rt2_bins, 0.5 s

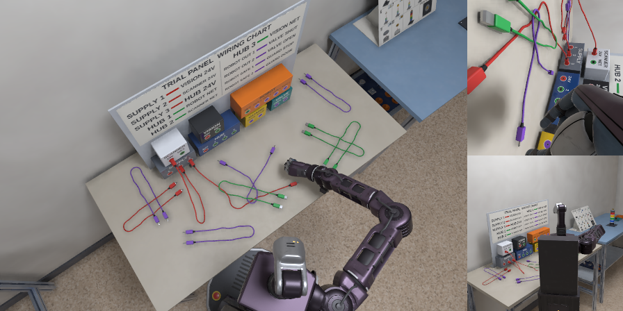R 524 81 78, 63 39 -67, -52 85 0, 17, tips 12 18 105, 13 60 106, 5 36 62, -9 34 55, -18 33 50. Base. Camera -5 96 1322, 35 16 -92, 40 -92 -1

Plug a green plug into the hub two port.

0 128 128 128 128 128 128 199 128 128 128 128 128 128 128 128 128 128 128 128 128 128 128 128 129 125
